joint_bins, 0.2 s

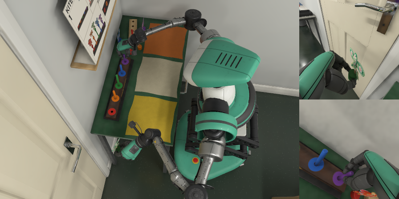R joints 74 63 -55 108 54 -71 43, 598 -271 844, 1 1 -100, 100 -2 1, 3, tips 15 36 125, 24 54 125, 6 55 126, -10 42 57, -21 41 52. L joints 92 83 -83 139 33 -84 141, 516 304 883, 58 -22 -78, -37 -93 -1, 10, tips 16 -29 124, 16 -65 125, 6 -45 62, -10 -43 56, -22 -42 51. Torso joints 147. Base. Camera 278 706 2293, 8 -44 -89, -99 -14 -2

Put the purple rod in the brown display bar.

127 128 127 127 127 130 128 0 128 128 128 128 128 128 128 128 128 128 128 128 128 128 128 128 128 128 128 128 128 128 0 128 128 128 128 128 128 128 128 128 128 128 128 128 128 128 128 128 128 128
